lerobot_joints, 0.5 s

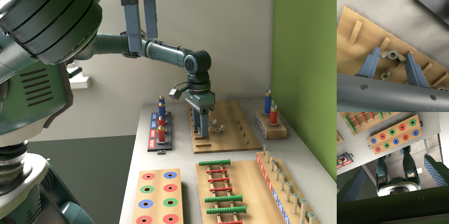R joints 113 20 -68 97 -62 115 -92, 349 -50 1229, 0 0 -100, 0 -100 0, 110. L joints 57 70 -68 112 76 -86 69, 399 336 881, 0 0 -100, -48 87 0, 46. Torso joints 402. Base. Camera 512 -681 1333, -19 92 -36, 98 18 -7
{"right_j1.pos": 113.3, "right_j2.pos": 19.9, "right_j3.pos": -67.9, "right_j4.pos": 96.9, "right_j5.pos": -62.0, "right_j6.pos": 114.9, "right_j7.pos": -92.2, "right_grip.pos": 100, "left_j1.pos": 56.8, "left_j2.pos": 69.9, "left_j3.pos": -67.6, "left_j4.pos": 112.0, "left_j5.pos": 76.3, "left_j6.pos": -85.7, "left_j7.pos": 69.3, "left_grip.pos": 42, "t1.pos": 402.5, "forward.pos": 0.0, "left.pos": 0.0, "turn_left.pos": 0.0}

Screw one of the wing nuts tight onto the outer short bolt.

{"right_j1.pos": 113.3, "right_j2.pos": 19.9, "right_j3.pos": -67.9, "right_j4.pos": 96.9, "right_j5.pos": -62.0, "right_j6.pos": 114.9, "right_j7.pos": -92.3, "right_grip.pos": 100, "left_j1.pos": 58.8, "left_j2.pos": 73.9, "left_j3.pos": -63.7, "left_j4.pos": 121.0, "left_j5.pos": 80.7, "left_j6.pos": -91.1, "left_j7.pos": 92.2, "left_grip.pos": 33, "t1.pos": 402.5, "forward.pos": 0.0, "left.pos": 0.0, "turn_left.pos": 0.0}
